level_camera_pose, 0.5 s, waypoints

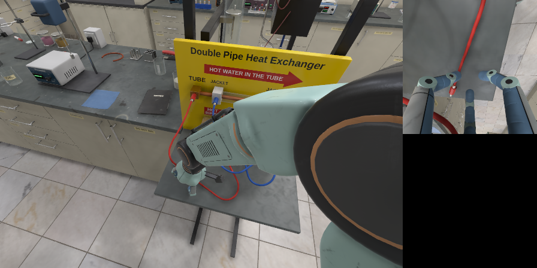R -44 585 295, -13 98 17, -73 2 -68, 39, tips 0 -27 147, 24 14 147, -24 14 147. Base. Head 14 49. Camera 1543, 0 75 66, 100 0 0
R489646324487598517427502432039t500500500i500500500m500500500 B500500500 E500500

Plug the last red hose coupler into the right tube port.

R483647334486598515434502425039t500499500m499500500
